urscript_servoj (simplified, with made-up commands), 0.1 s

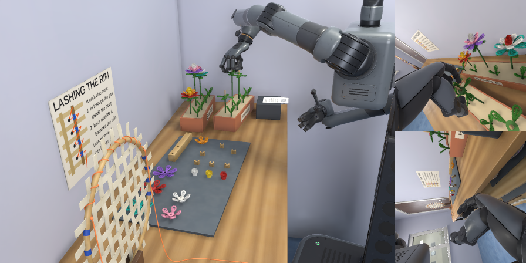R joints -43 15 -10 111 -75 83 -160, 218 -57 941, -34 83 44, 64 55 -53, 50, tips 17 13 124, 27 79 125, 6 80 125, -16 80 121. L joints 114 6 -103 44 -84 101 -62, 581 -92 1078, 0 1 -100, -41 -91 -1, 19, tips 17 -22 108, 26 -71 109, 6 -44 75, -13 -41 66. Torso joints 682. Base. Camera -25 1328 1491, 45 -79 -41, -88 -47 -5
right: servoj([-0.7560, 0.2673, -0.1768, 1.9354, -1.3142, 1.4408, -2.7954])
right: rq_move(122)
right: set_thumb([0.017, 0.013, 0.124])
right: set_index([0.027, 0.079, 0.125])
right: set_middle([0.006, 0.080, 0.125])
right: set_ring([-0.016, 0.080, 0.121])
left: servoj([1.9963, 0.1110, -1.7901, 0.7653, -1.4614, 1.7628, -1.0763])
left: rq_move(205)
left: set_thumb([0.017, -0.022, 0.108])
left: set_index([0.026, -0.071, 0.109])
left: set_middle([0.006, -0.044, 0.075])
left: set_ring([-0.013, -0.041, 0.066])
set_torso([0.682])
set_base([0.000, 0.000, 0.0000])

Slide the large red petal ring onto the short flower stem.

right: servoj([-0.7565, 0.2670, -0.1775, 1.9359, -1.3151, 1.4402, -2.7962])
right: rq_move(121)
right: set_middle([0.006, 0.081, 0.125])
left: servoj([2.0374, 0.1563, -1.7715, 0.7849, -1.4499, 1.7942, -1.1168])
left: rq_move(153)
left: set_thumb([0.017, -0.006, 0.119])
left: set_index([0.027, -0.087, 0.121])
